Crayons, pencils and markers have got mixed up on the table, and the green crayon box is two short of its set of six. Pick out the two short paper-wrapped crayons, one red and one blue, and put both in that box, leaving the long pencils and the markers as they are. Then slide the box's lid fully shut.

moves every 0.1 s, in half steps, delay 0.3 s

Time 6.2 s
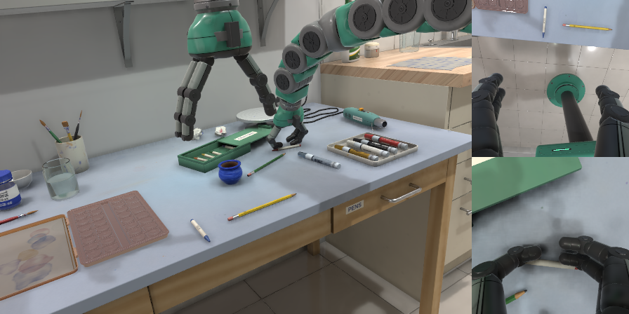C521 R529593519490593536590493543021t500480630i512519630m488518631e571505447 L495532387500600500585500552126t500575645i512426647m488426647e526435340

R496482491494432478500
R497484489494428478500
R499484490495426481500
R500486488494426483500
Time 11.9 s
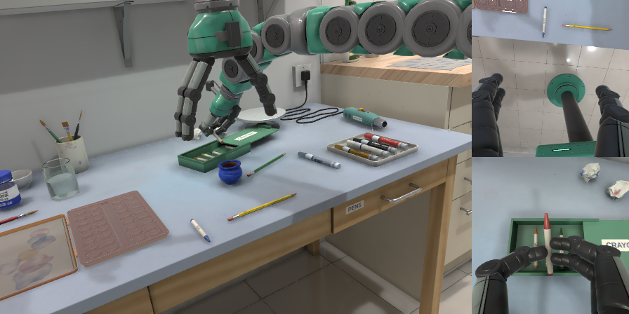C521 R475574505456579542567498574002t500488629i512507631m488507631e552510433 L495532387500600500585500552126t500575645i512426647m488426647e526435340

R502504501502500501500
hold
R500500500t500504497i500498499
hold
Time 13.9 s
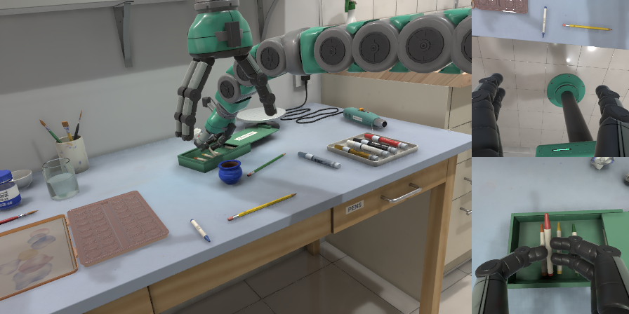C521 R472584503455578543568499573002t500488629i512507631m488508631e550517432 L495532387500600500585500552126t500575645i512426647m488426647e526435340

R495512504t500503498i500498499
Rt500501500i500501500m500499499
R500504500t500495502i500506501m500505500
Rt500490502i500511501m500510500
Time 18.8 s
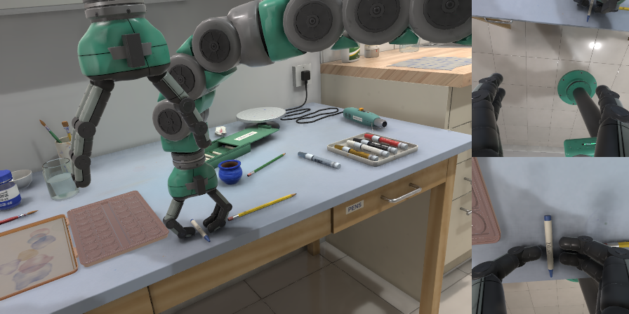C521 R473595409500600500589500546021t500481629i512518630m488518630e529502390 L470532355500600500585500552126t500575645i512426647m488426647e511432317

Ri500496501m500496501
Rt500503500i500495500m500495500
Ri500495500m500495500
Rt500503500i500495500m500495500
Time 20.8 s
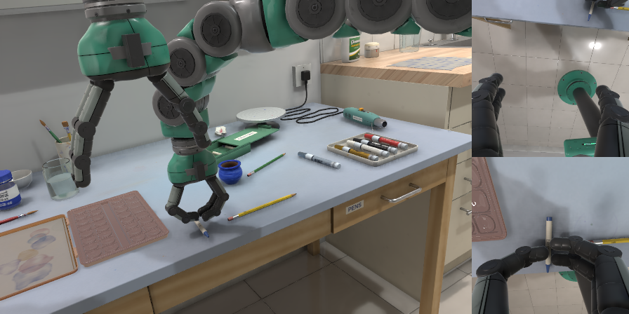C521 R474587412499600501588500547001t500490628i512507630m488507630e530498390 L470532355500600500585500552126t500575645i512426647m488426647e511432317

R505454613517488514500t500504501
R506466619518488517500t500501500i500499500m500499500
R505478593517490514500t500502498i500498499m500498499
R503490548t500503498i500497499m500497499
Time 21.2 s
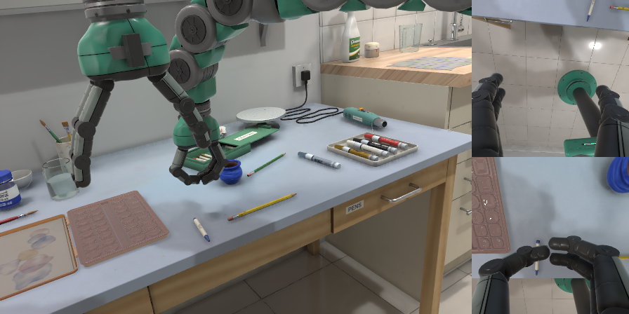C521 R474575430491599508586503552000t500492630i512505631m488505630e535489397 L470532355500600500585500552126t500575645i512426647m488426647e511433317

R501498510i500497499m500497499
Rt500501499i500499499m500499499
R499500493500500500500t500499500m500501500
R498500478498502499500t500495500i500505500m500505500
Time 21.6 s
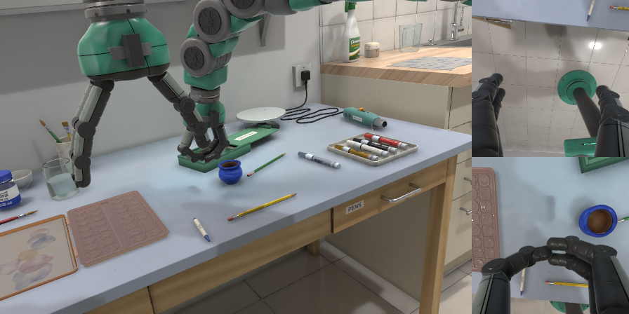C521 R475571445483597517582505557000t500494629i512504630m488503630e540487404 L470532355500600500585500552126t500575645i512426647m488426647e511432317

R496500459495504497500t500490502i500512501m500512501
R495500435491508492500t500488501i500514501m500514501
R494504414487514490500
R494514398483518486500i500506500
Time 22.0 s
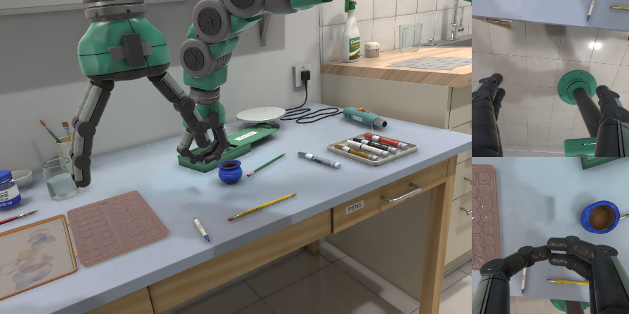C521 R475571443483597516583505556000t500491629i512506630m488506630e540486403 L470532355500600500585500552126t500575645i512426647m488426647e511432317

R492524392481520485500
R494538405483518486500
R496544426488514489500
R497542452492510491500
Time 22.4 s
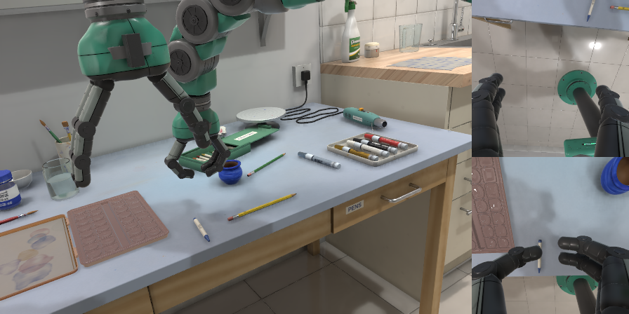C521 R474573424492599508588504547020t500481629i512518631m488518631e536486395 L470532355500600500585500552126t500575645i512426647m488426647e511432317

R497530473
R499516490
hold
hold
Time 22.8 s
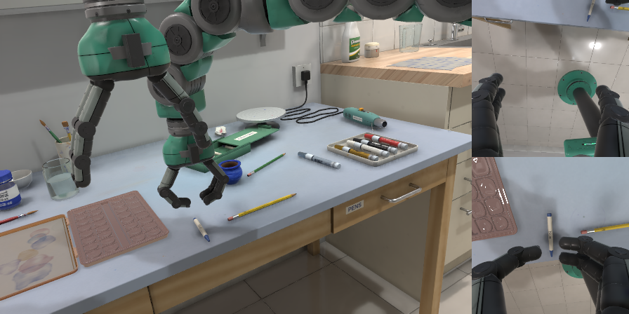C521 R473581411500600501592500538021t500480630i512518631m488519631e531493389 L470532355500600500585500552126t500575645i512426647m488426647e511432317

hold
R503516499
R504534500
R506550501
R504556500500498500500
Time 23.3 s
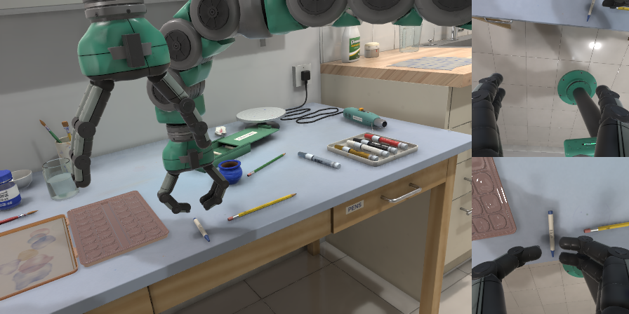C521 R473582410500600500592500538021t500480630i512518631m488519631e530494389 L470532355500600500585500552126t500575645i512426647m488426647e511432317

R502550501
R502536501
R503518499
hold
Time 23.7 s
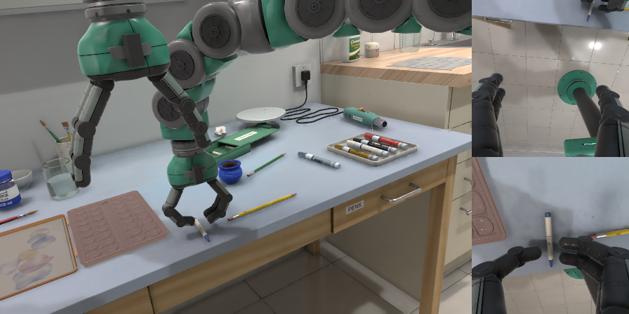C521 R474591410500600500592500539021t500480630i512519631m488519631e529499389 L470532355500600500585500552126t500575645i512426647m488426647e511432317

hold
Rt500506500i500496500m500495500
hold
R501508498i500496500
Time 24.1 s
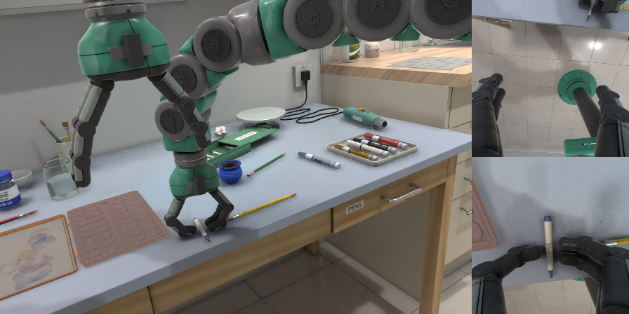C521 R474595410500600500592500539021t500480629i512518630m488518630e529501389 L470532355500600500585500552126t500575645i512426647m488426647e511432317

Rt500503501i500496501m500496501
Rt500502501i500496501m500496501
Rt500502501i500496501m500496501
R503508499498500499500t500503501i500496501m500496501
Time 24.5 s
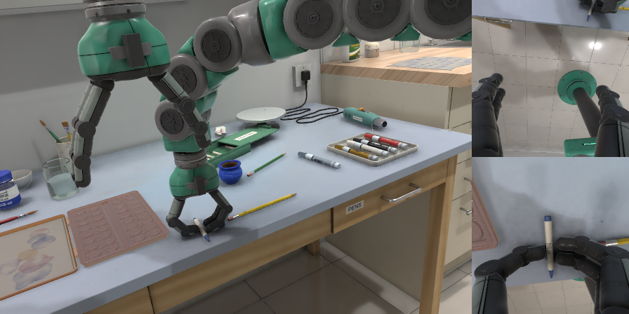C521 R474595410500600500592500539011t500486629i512514630m488513630e529501389 L470532355500600500585500552126t500575645i512426647m488426647e511432317

Rt500503500i500496500m500496500
Rt500499500i500500501m500500501
R503508499t500500499i500499499m500499499
Rt500502498i500499499m500499499
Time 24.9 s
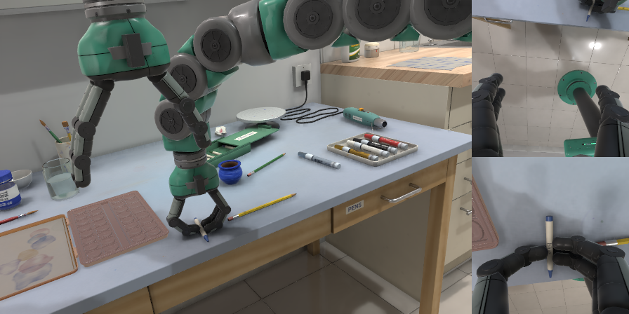C521 R474595410500600500592500539004t500489629i512510630m488509630e529501390 L470532355500600500585500552126t500575645i512426647m488426647e511432317

hold
Ri500498500
hold
hold
R503500499
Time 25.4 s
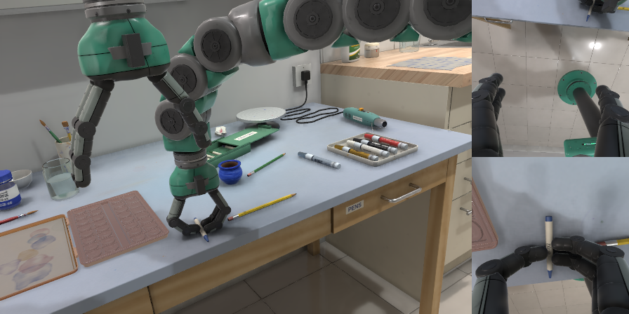C521 R474595410500600500592500539003t500489628i512509629m488509629e529501390 L470532355500600500585500552126t500575645i512426647m488426647e511432317

R503494499
R501488498
R500482500m500498499
R501472503
R501462507
R501446523503498502500t500502500
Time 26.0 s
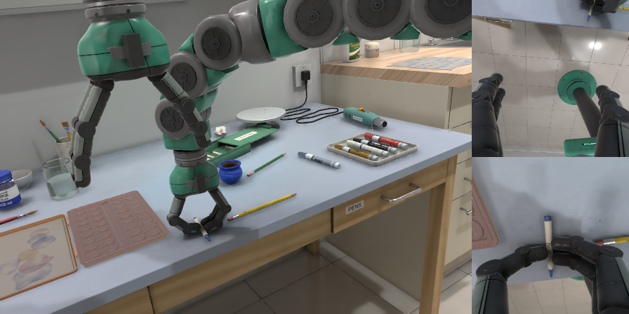C521 R474594410500600500592500539003t500489628i512509630m488509630e529500390 L470532355500600500585500552126t500575645i512426647m488426647e511432317

R500432544506496506500
R502428573508492509500
R504436599512490511500i500498499m500497500
R504452618515488513500t500503499
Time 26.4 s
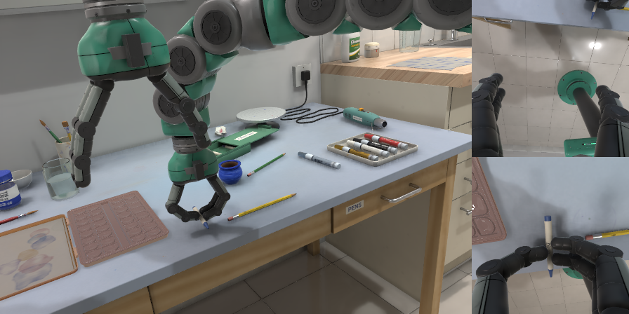C521 R474586412500600501592500539003t500489628i512509630m488508630e530496390 L470532355500600500585500552126t500575645i512426647m488426647e511433317

R504464622518486517500
R504474627521484519500i500498499
R506482628524482518500m500497498
R506488628526482519500
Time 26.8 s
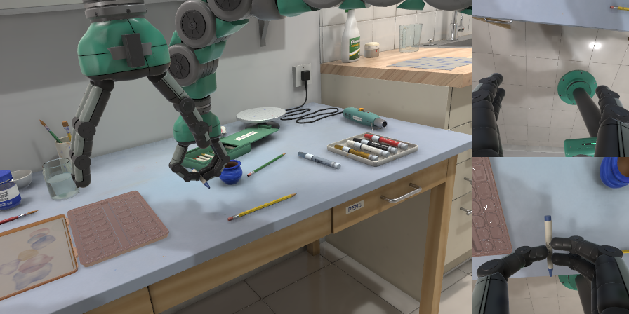C521 R475573430492599508589504546002t500489629i512509630m488508631e536488398 L470532355500600500585500552126t500575645i512426647m488426647e511432317

R507496628528482520500
R506502628529484519500
R505508629527484518500
R504512631525486517500
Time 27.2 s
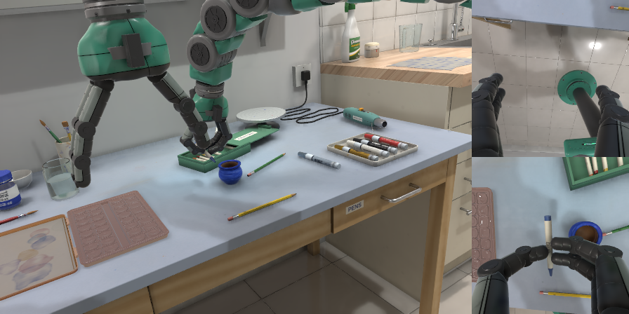C521 R476569457478595521582507557002t500489630i512508630m488508631e543487409 L470532355500600500585500552126t500575645i512426647m488426647e511432317

R507520628524486514500
R504528618523488513500
R504526606519492511500
R503530580514494508500
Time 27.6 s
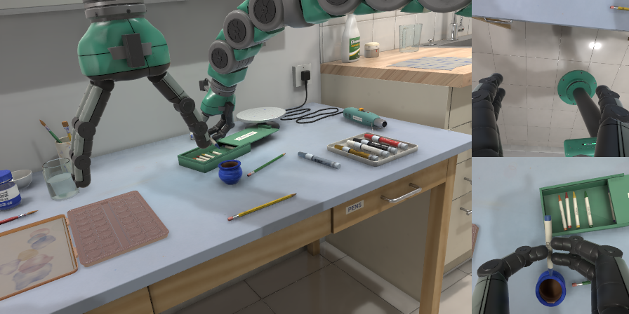C521 R476570484464587534574505567002t500489630i512508630m488508631e549494422 L470532355500600500585500552126t500575645i512426647m488426647e511432317

R501518556509496508500
R500516525
hold
hold
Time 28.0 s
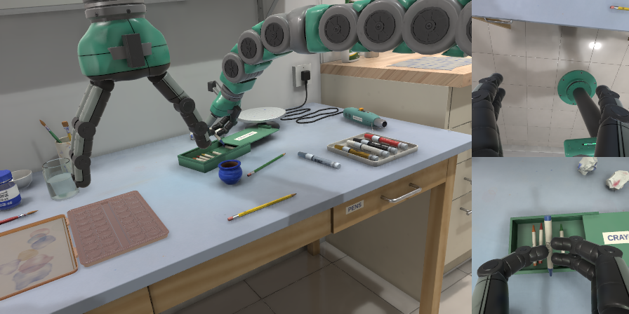C521 R477574506457580542570500572002t500489630i512508630m488508631e553509434 L470532355500600500585500552126t500575645i512426647m488426647e511432317

hold
R498512499503498499500
R497522501
R498536499503496499500
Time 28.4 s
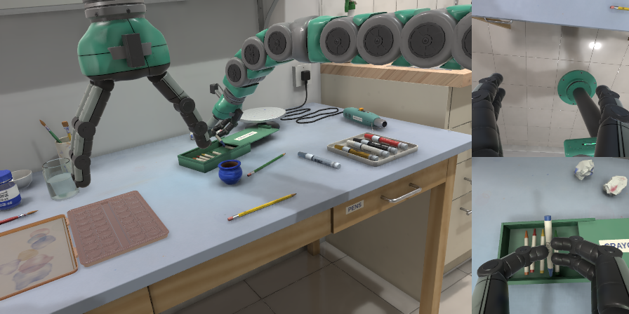C521 R477576509455579543569500572002t500489630i512508630m488508631e554513436 L470532355500600500585500552126t500575645i512426647m488426647e511432317

R499540497
R501538498
R500530500
R495526504
